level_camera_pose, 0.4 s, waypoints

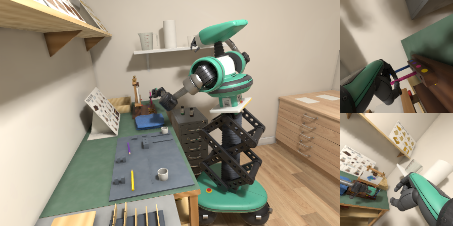R 183 71 1621, -50 86 8, -85 -50 15, 9, tips 15 29 125, 15 64 126, 7 43 74, -10 40 66, -22 39 60. L -210 444 1679, -87 32 37, -38 0 -92, 0, tips 18 -35 106, 19 -54 108, 7 -44 67, -9 -41 60, -20 -38 54. Base. Camera 1315, -3 34 94, 100 8 0
R546518655450586508415450515009t500500500i500500500m500500500r500500500l500500500 L447611670413532537462500408000t500500500i500500500m500500500r500500500l500500500 B500500500

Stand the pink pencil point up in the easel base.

Rr499500500l500499500 L447614670413532537461501408000t500497499i500503499l501500500
